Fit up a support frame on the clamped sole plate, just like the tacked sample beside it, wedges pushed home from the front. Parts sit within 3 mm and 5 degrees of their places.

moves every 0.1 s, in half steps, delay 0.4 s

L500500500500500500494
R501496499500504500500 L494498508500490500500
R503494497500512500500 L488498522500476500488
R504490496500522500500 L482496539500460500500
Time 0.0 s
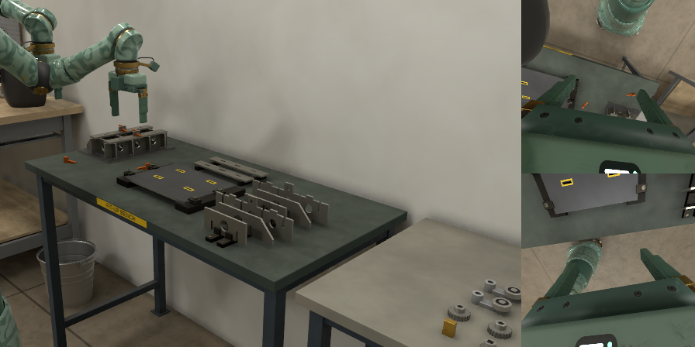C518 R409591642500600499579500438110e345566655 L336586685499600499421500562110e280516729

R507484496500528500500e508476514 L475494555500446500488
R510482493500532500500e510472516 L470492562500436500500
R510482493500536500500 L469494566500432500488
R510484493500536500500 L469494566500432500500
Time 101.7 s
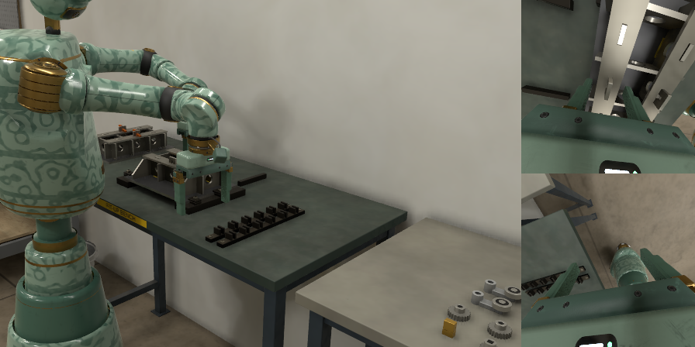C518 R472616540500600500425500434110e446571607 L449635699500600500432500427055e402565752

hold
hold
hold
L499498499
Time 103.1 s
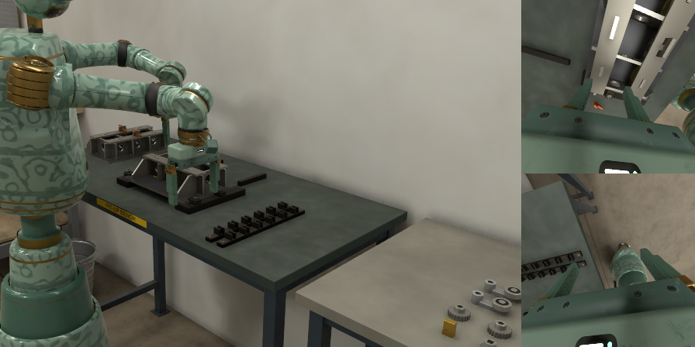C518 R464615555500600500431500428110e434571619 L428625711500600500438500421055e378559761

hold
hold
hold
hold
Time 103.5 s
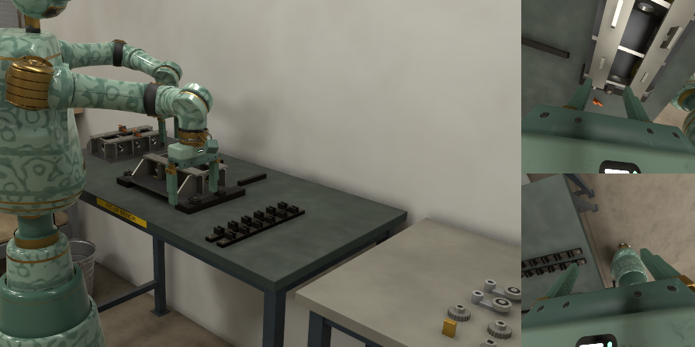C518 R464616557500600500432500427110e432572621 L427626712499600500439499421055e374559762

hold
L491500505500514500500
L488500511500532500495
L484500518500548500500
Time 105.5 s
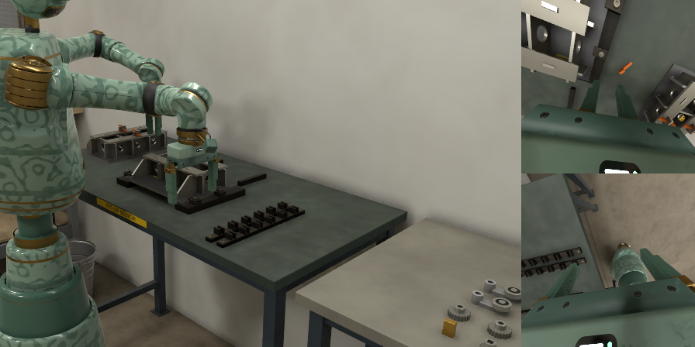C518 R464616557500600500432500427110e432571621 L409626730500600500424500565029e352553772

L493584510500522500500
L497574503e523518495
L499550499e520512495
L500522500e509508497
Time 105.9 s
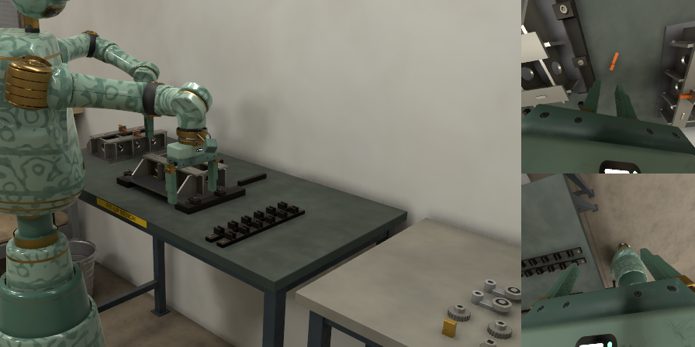C518 R464616557500600500432500427110e432571621 L404631736500600500464500593026e346554773

L499506499500500500500e500508500
Le500502500
L500500500
hold
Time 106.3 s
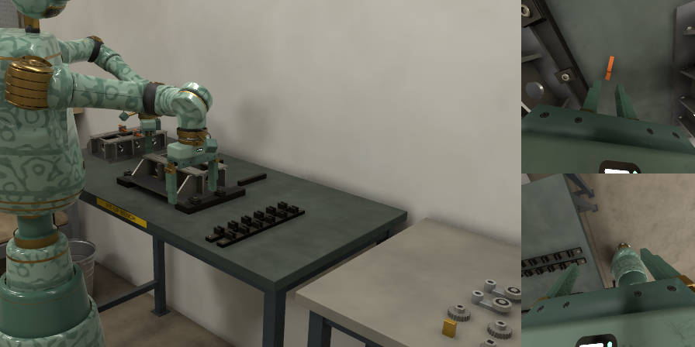C518 R464616557500600500432500427110e432571621 L403647737500600500473500596026e349558772

hold
L499512499
L497528500
L497540500
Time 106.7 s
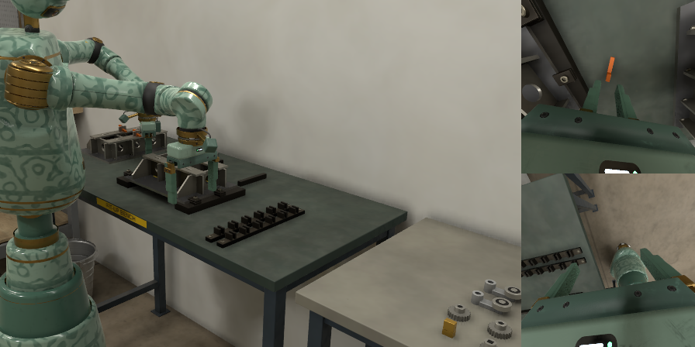C518 R464616557500600500432500427110e432571621 L403648737500600500473500596026e349559772

L497542500
L499536499
L499528499
L500514500
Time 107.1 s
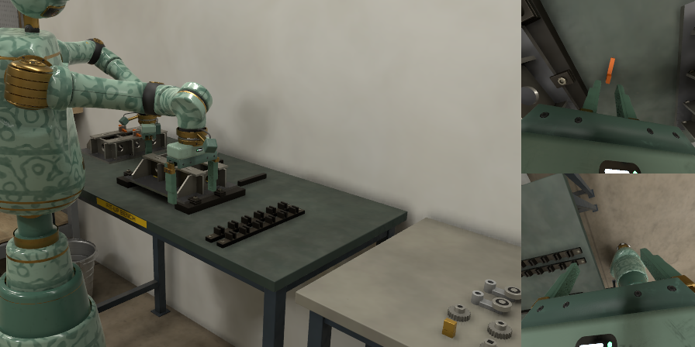C518 R464616557500600500432500427110e432571621 L403651737500600500473500596026e350560772

hold
hold
L500498500500500500473
hold
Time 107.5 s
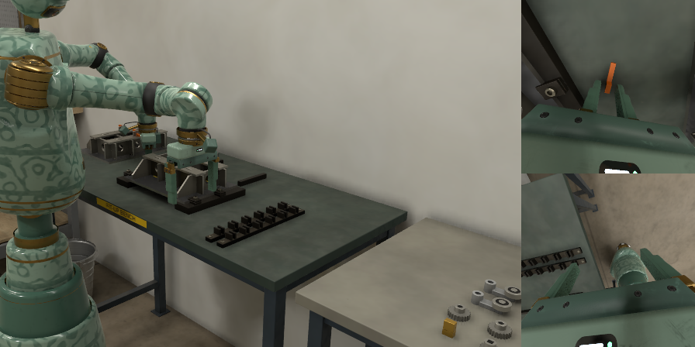C518 R464616557500600500432500427110e432571621 L403659737500600500473500596026e352564771

hold
hold
hold
hold
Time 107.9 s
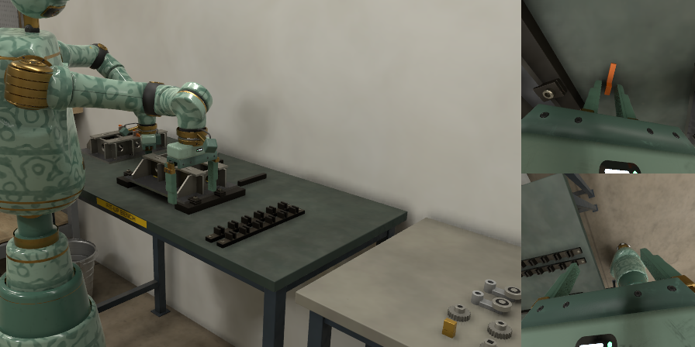C518 R464616557500600500432500427110e432571621 L403659737500600499473500596009e352564771

L499476499
L499448499
L499420499
L499402499500498500500
L502394493501488501500
L506396486500474503500
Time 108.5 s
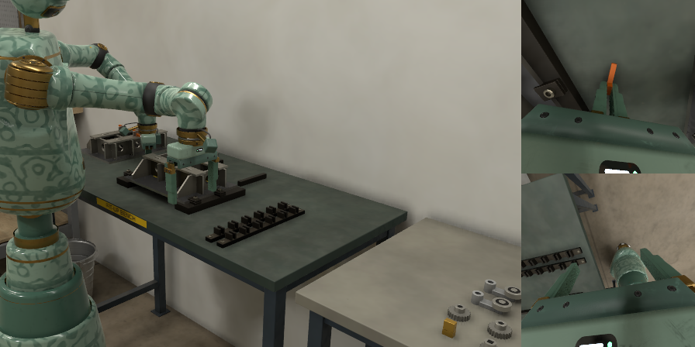C518 R464616557500600500432500427110e432571621 L403657737500600500473500596007e352563771

L513422476499454501500
L519452468499438501500
L522480465500432500500
L523494467500432500500e538496491
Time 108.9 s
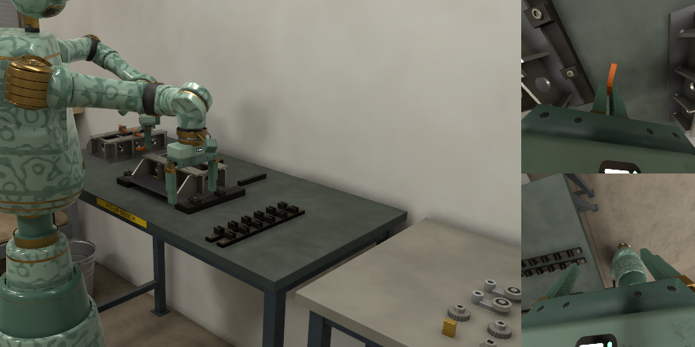C518 R464616557500600500432500427110e432571621 L403638736501600500470500595007e346556773

L522498468499432499500
L521498466499432499500
L521500466499430499500
L522500465499432499500
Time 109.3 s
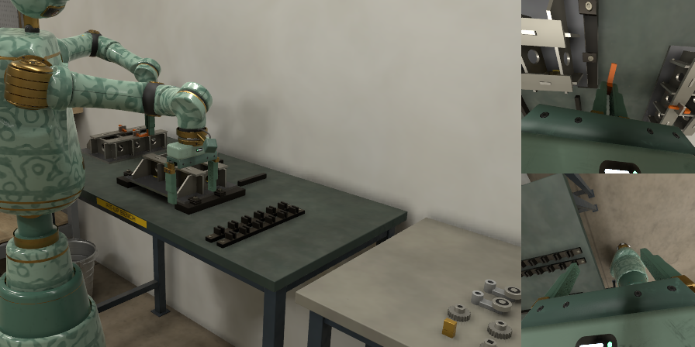C518 R464616557500600500432500427110e432571621 L407626730500600500434500575007e350553772

L522498465499432499500
L521498466499430499500
L521500466499430499500
L521500466500432500500
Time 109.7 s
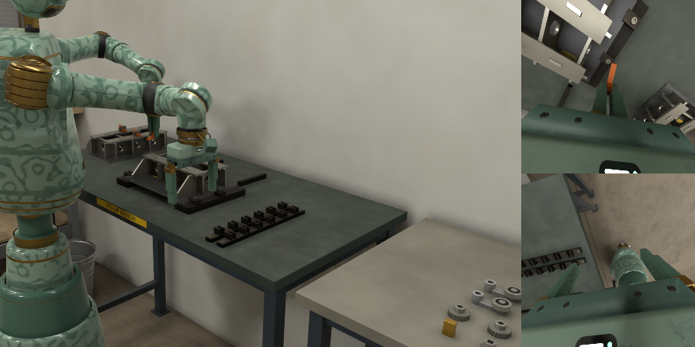C518 R464616557500600500432500427110e432571621 L412626723500600500406500533007e358554770

L522498465500432500500
L521498466499430499500
L522498468499430499500
L521500466499432499500
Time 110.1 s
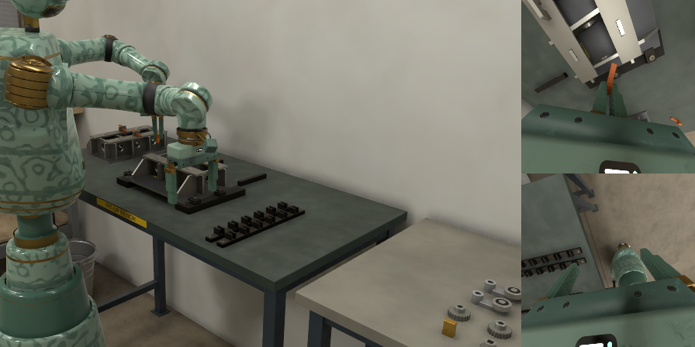C518 R464616557500600500432500427110e432571621 L416626716500600500402500482007e366556766

L522500465499432499500
L521500466499432499500
L521498466500432500500
L521498466500432500500
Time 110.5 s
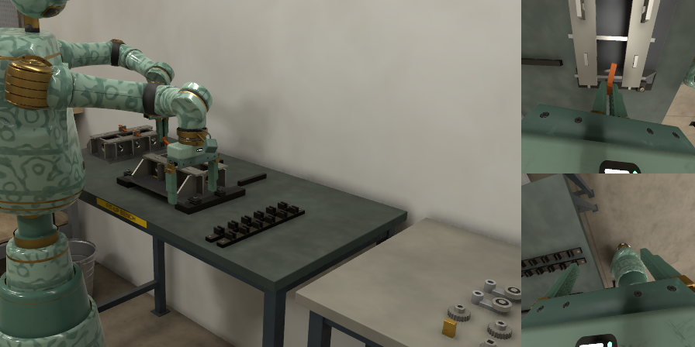C518 R464616557500600500432500427110e432571621 L421626709500600500423500436007e373560762

L521498466499430499500
L522500468499430499500
L522500468500432500500
L521498466500432500500
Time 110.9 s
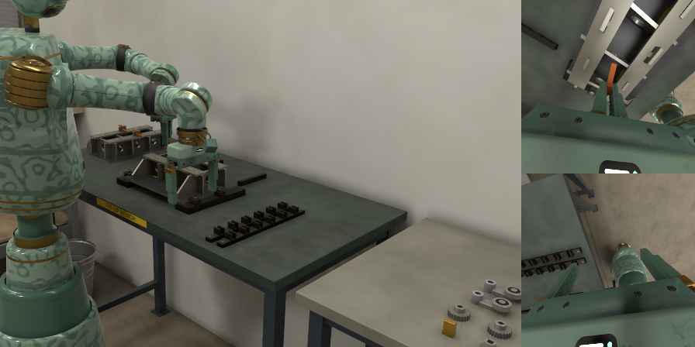C518 R464616557500600500432500427110e432571621 L426626702500600500465500407007e380563757

L522498465499432499500
L521500466499432499500
L518506469500436500500
L516514473500444500500
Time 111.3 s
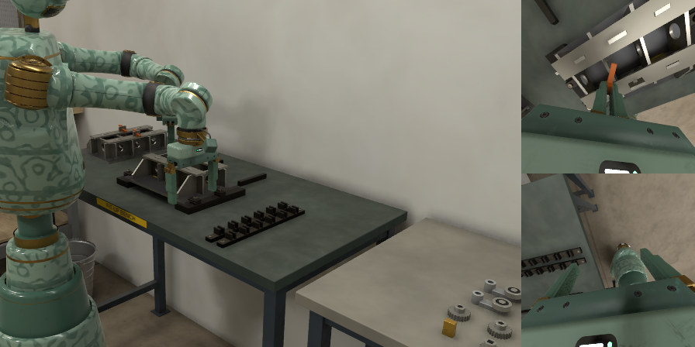C518 R464616557500600500432500427110e432571621 L431626695500600500516500401007e386567751

L512528483500466500500
L504540493499488499500
L504532504500498497500
L507518510
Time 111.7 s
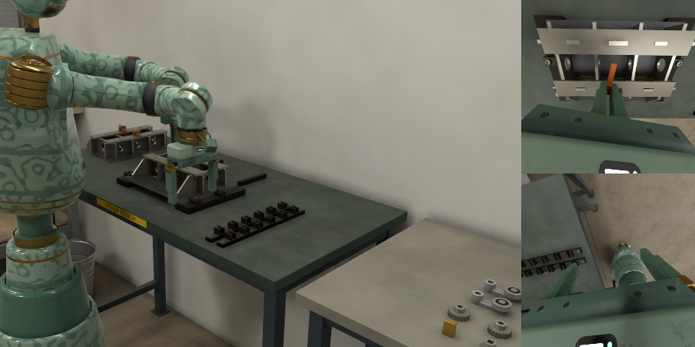C518 R464616557500600500432500427110e432571621 L435627688500600500561500421007e391572745

L507506510500500500500
L505500509
L504498504
L501498501
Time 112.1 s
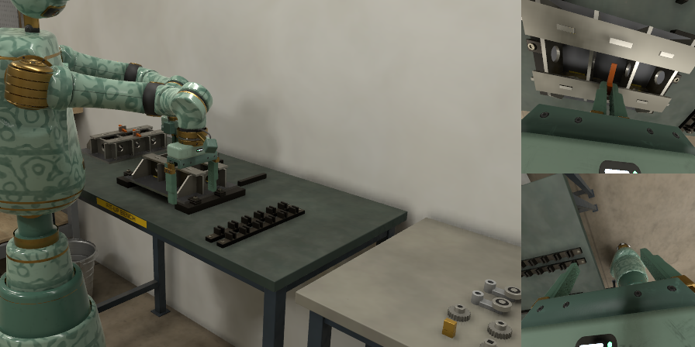C518 R464616557500600500432500427110e432571621 L437634686500600500573500432007e392577742

hold
hold
hold
hold
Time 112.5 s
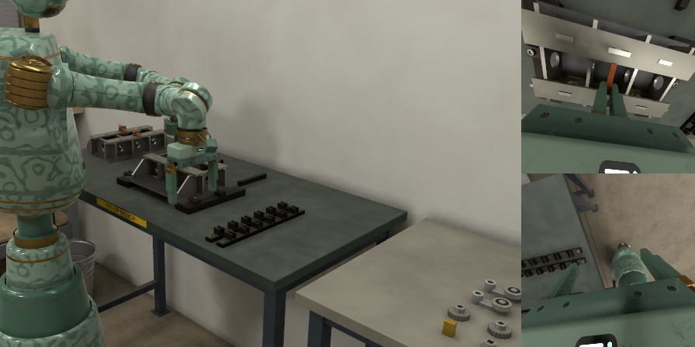C518 R464616557500600500432500427110e432571621 L439634688500600500573500432007e391577742

hold
L501500501
L504502502501498501500
L506502503
L507500507
L507498510
L507498510
L507498507
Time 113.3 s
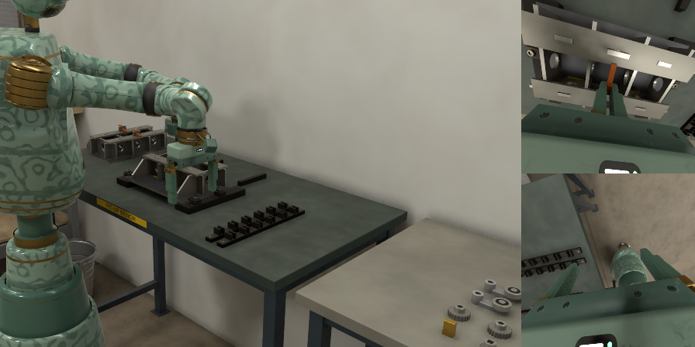C518 R464616557500600500432500427110e432571621 L440635688499600501574501432007e392577742

L507498507
L507500507
L508500509
L508500509
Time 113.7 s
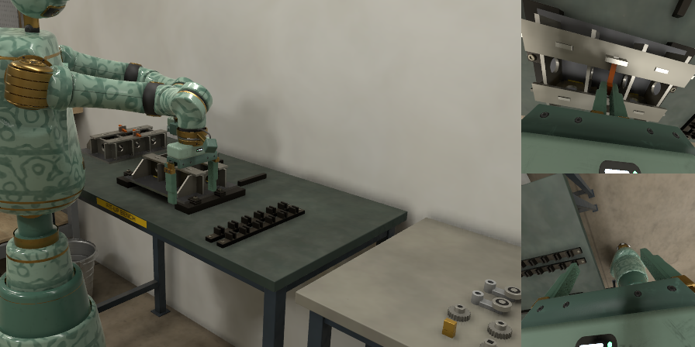C518 R464616557500600500432500427110e432571621 L441635690499600501574501432007e392576742

L508500509
L505500509
L505500509
L505500509
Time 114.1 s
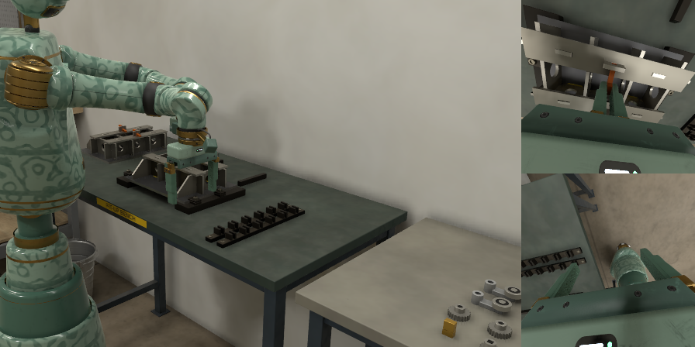C518 R464616557500600500432500427110e432571621 L443635691499600501574501432007e392576742

L507500507
L507500507
L507500507
L507500510
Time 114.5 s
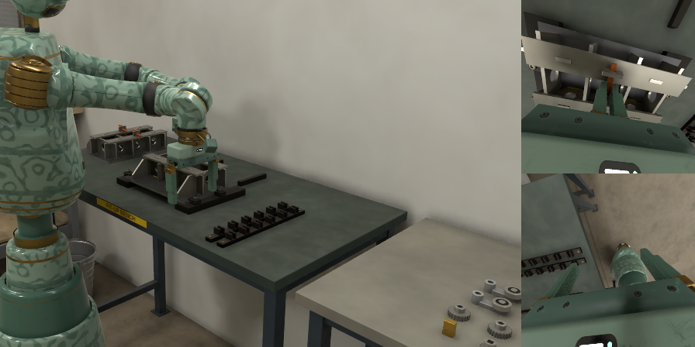C518 R464616557500600500432500427110e432571621 L445635693499600501574501432007e392576742

L505500509
hold
hold
L500500500500500500517
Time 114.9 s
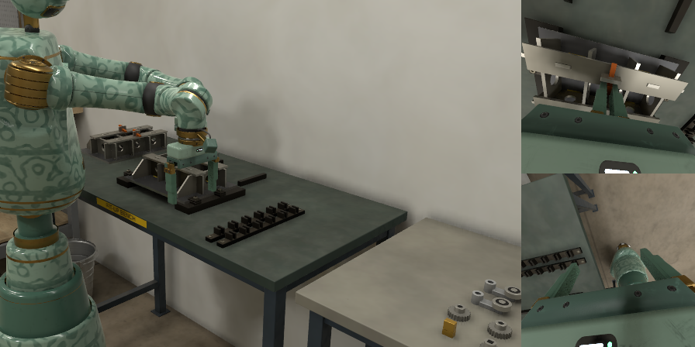C518 R464616557500600500432500427110e432571621 L446635695499600501574501432007e392576742

hold
hold
hold
hold
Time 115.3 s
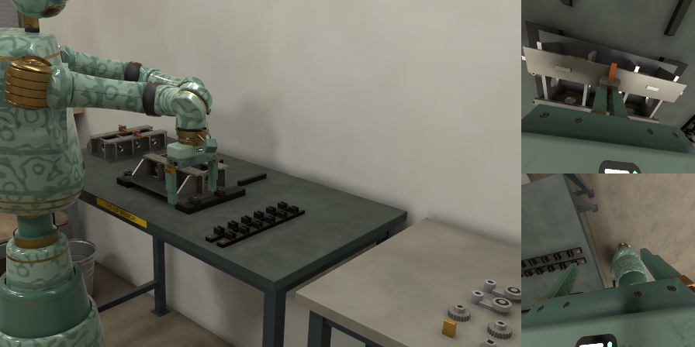C518 R464616557500600500432500427110e432571621 L447635696499600501574501432007e392575742

L499486499
L499464499
L497454500
L497456500
L499468499
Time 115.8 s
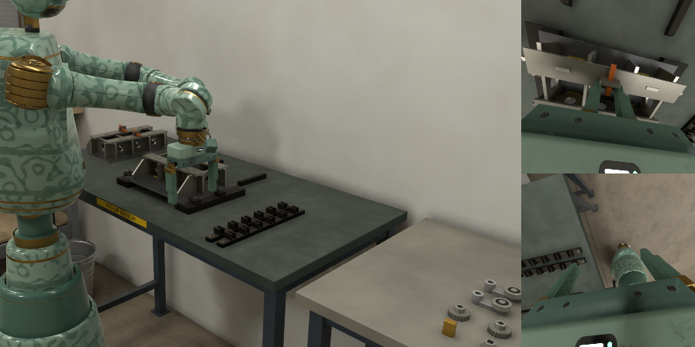C518 R464616557500600500432500427110e432571621 L447635696499600500574501432024e392575742

hold
hold
hold
hold
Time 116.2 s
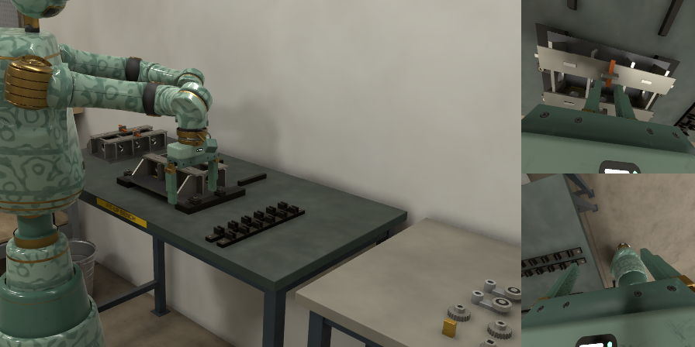C518 R464616557500600500432500427110e432571621 L447627696499600500574501432024e392571743

hold
L499500501
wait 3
B499499503
B498495512
B496489525
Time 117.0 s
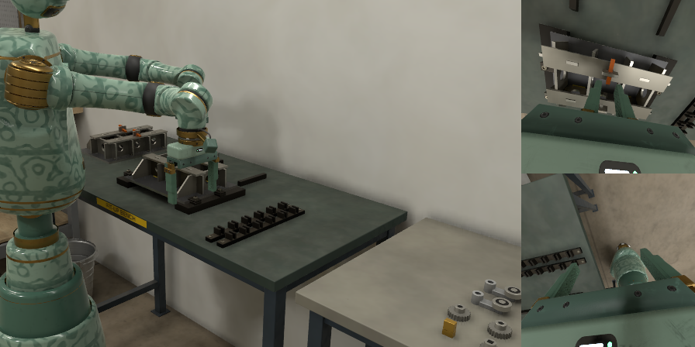C518 R464616557500600500432500427110e432571621 L447626696499600500573501432024e393570743

B494483538
B493479548
B492475558
B491471566
B490468572
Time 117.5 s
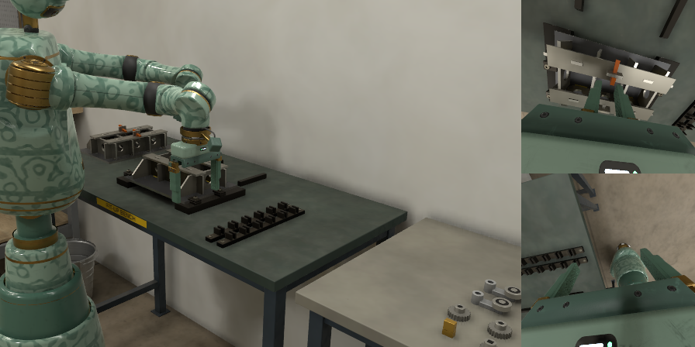C518 R467616559500600500435500424110e432571622 L444626698499600500576501435024e388570743

B490467575
B490466577
B489465578
B489467575
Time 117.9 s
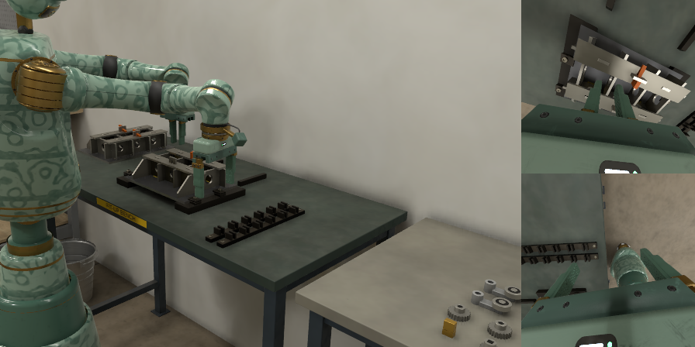C518 R478616571500600500448500415110e434571627 L432626703499600500586501449024e370570739

B490469570
B492472563
B493476554
B493481544
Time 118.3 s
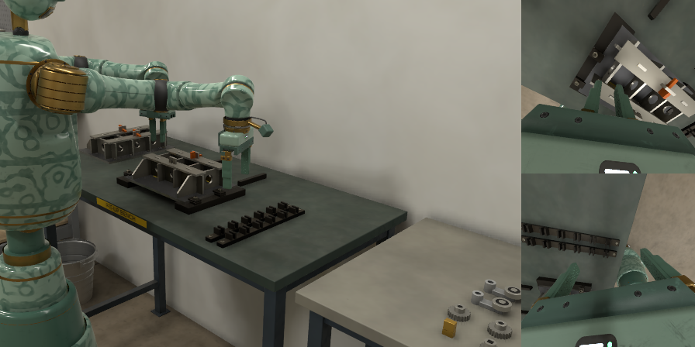C518 R489616589500600500469500405110e434571633 L415626708499600500595501469024e346570728

B495486533
B497491521
hold
hold
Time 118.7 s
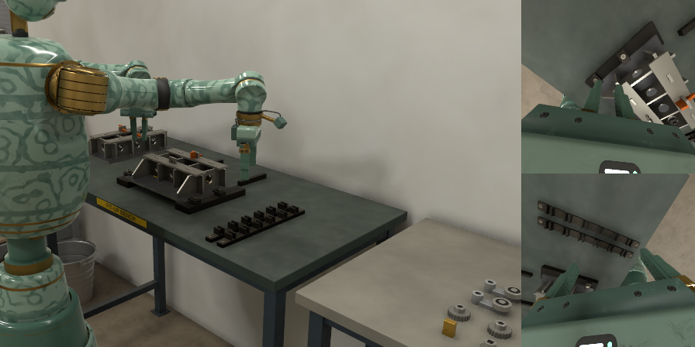C518 R496616606500600500487500401110e433571639 L401626708499600500599501488024e329570715

hold
hold
hold
hold
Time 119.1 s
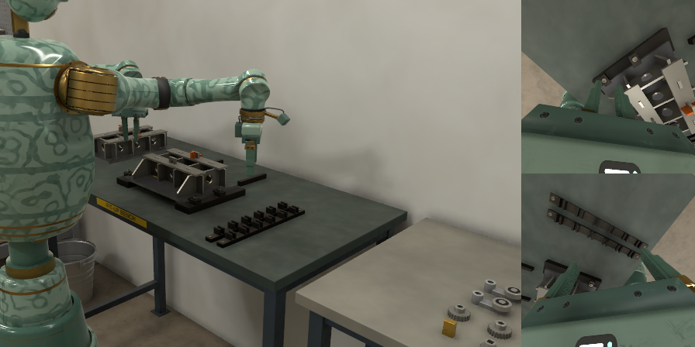C518 R497616612500600500494500400110e432571641 L395626708499600500600501495024e323570710

hold
L481500510500512500500
L460500522500528500500
L437498535500542500500
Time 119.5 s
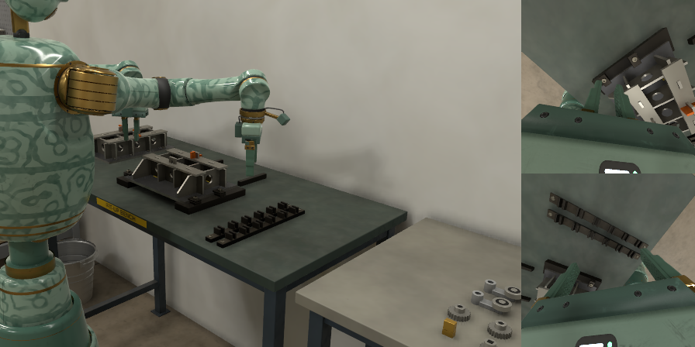C518 R497616612500600500494500400110e432571641 L395626708499600500600501495024e323570710

L423498546500552500500
L415500551500558500500
L411500549500560500500
L410498550500562500500
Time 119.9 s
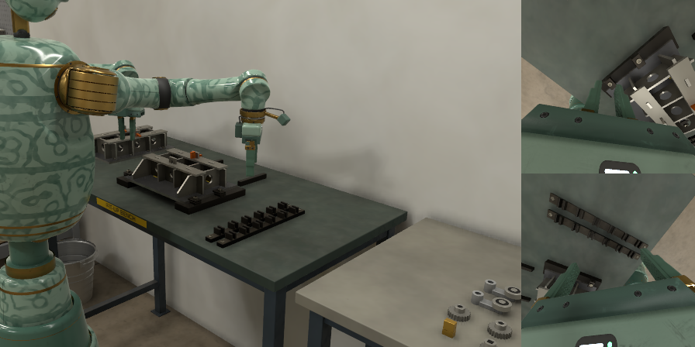C518 R497616612500600500494500400110e432571641 L390626711499600500598501481024e319569711

L410500553500562500500
L410502553499562501500
L410500553501562501500
L408500552501562501500
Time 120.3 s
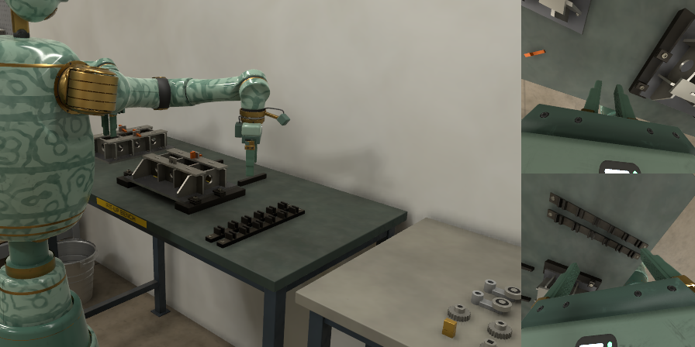C518 R497616612500600500494500400110e432571641 L371626722500600500581500441024e302565712

L411498552500562500503
L410502553500562500500
L413510550501560501500
L421532545501554501500
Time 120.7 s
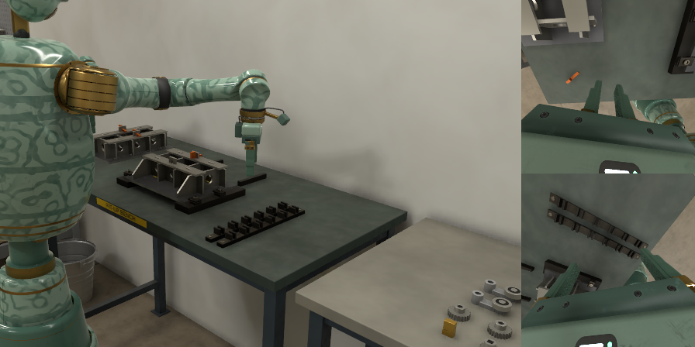C518 R497616612500600500494500400110e432571641 L352626734500600500546500411024e286561710

L434556538501546501500
L460572525500528500500
L481578512500514500500
L494564503
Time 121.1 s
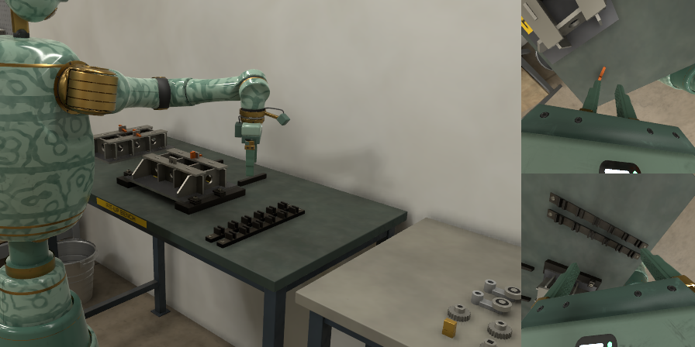C518 R497616612500600500494500400110e432571641 L333628745500600500503500400027e274559706

L499544499
L503522497
hold
hold
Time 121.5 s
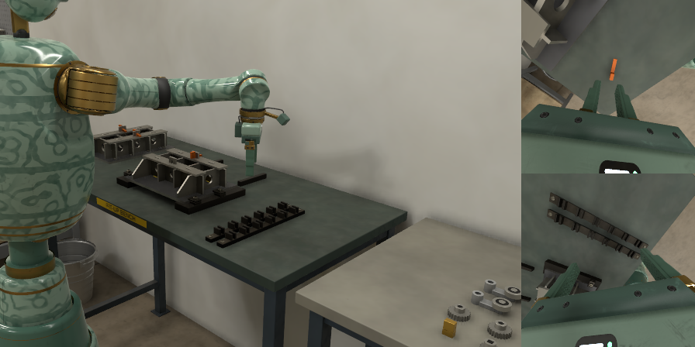C518 R497616612500600500494500400110e432571641 L325643750500600499484499401027e273564705

hold
hold
hold
L494514494500498500500
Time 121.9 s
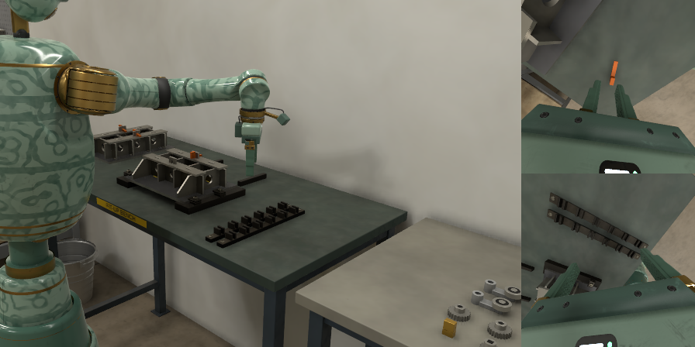C518 R497616612500600500494500400110e432571641 L326648749500600500484500401027e274567705

L490528490500496500500
L490540490
L493544493
L496540496
L499528499
L500514500
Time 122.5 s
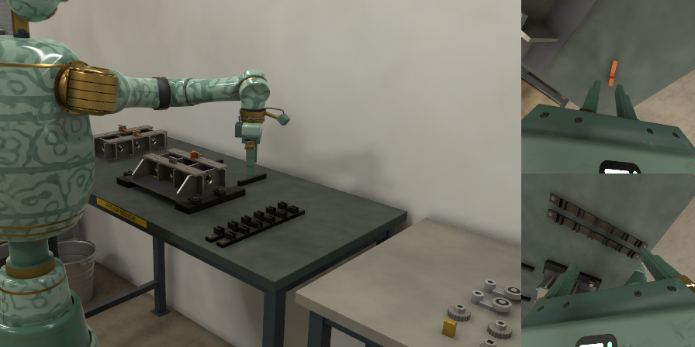C518 R497616612500600500494500400110e432571641 L325651748500600500486500401027e273568705

hold
hold
L499498499501500501473
hold
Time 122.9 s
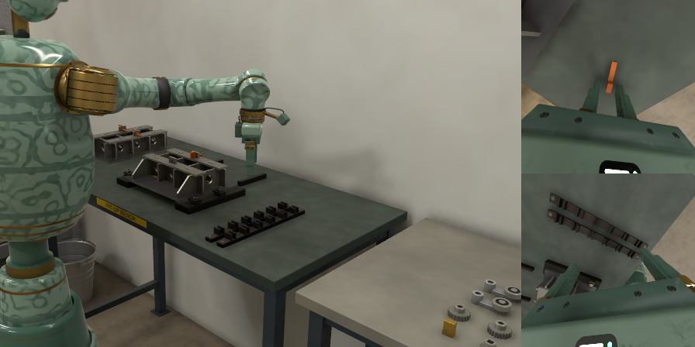C518 R497616612500600500494500400110e432571641 L324659748500600500486500401027e275571705

hold
hold
hold
hold
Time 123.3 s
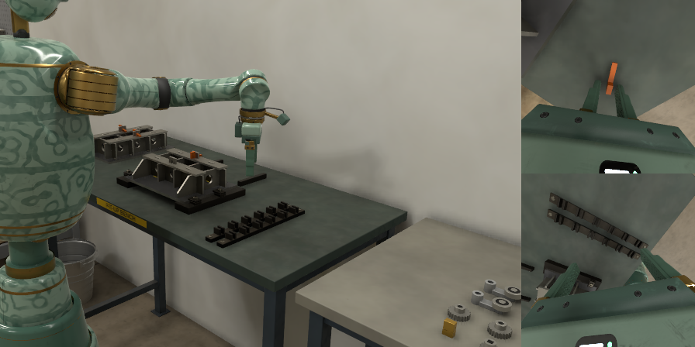C518 R497616612500600500494500400110e432571641 L324660748500600500486500401021e275572705

L501476499
L501450499
L500424500
L500408497499498499500
L509398489499496499500
L523402478499494501500
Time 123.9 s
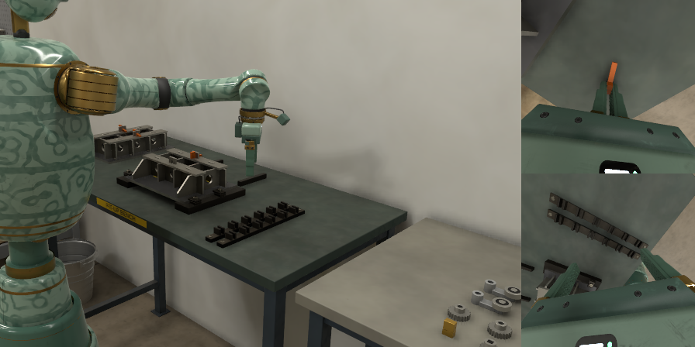C518 R497616612500600500494500400110e432571641 L324658748500600500486500401007e274571705

L543422461499488501500
L565444446497482500500
L576468435499478501500
L582488430500478500500
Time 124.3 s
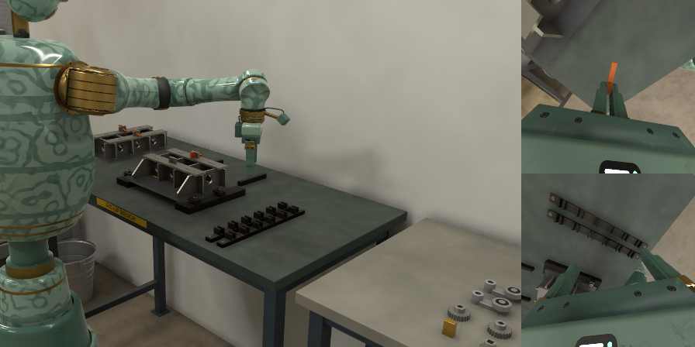C518 R497616612500600500494500400110e432571641 L324639747501600501487501401007e269564703

L584498428499478499500
L582500430499478499500e553502521
L582498430499478499500
L582498430499476499500
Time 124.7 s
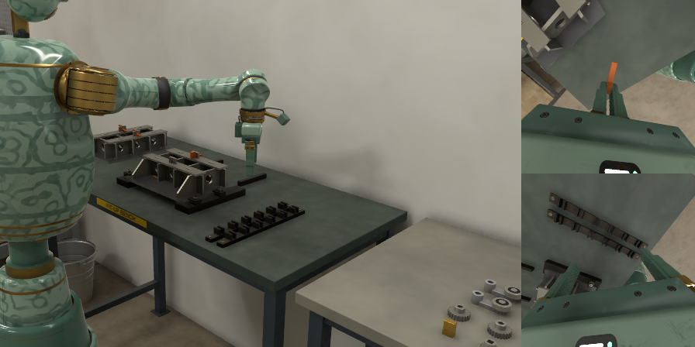C518 R497616612500600500494500400110e432571641 L337627736499600500500500400007e272560705

L582500430500476500500
L582500430500478500500
L582498430499478499500
L581498428499476499500
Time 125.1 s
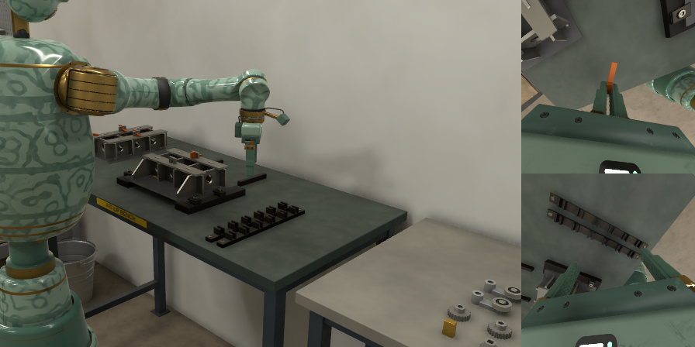C518 R497616612500600500494500400110e432572641 L354626721500600500516500401007e284561710

L581500428501476499500
L582500430501478499500
L582498430499478499500
L582498430499478499500
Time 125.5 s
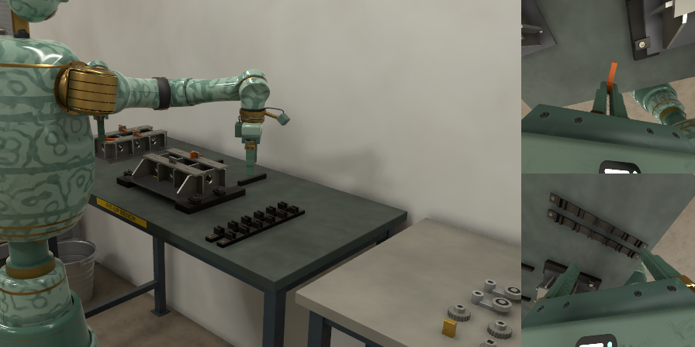C518 R497616612500600500494500400110e432571641 L372627706499600500533500406007e301564712

L582500430499478499500
L581500431501478499500
L579498430501476499500
L579500430500478497500
